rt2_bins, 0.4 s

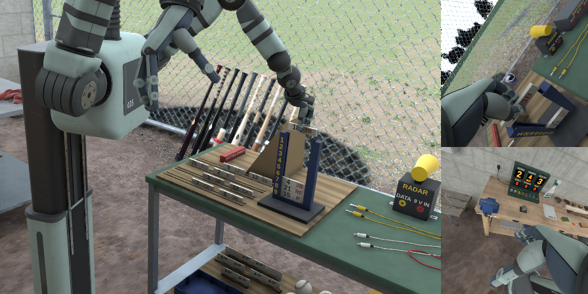R 399 -426 600, 48 -6 -88, -70 -63 -33, 81, tips 13 -10 103, 18 89 104, 3 90 105, -11 90 102. L 532 384 303, 1 0 -100, -46 -89 0, 3, tips 13 -31 104, 18 -48 106, 4 -47 105, -11 -46 102. Base. Camera 599 -1021 766, -22 90 -37, 96 26 7

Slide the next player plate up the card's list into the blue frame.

0 128 128 128 128 128 128 0 128 128 128 128 128 128 128 128 128 128 128 128 127 128 122 131 137 124 255 128 128 128 128 128 128 128 128 128 128 128 128 128 128 128
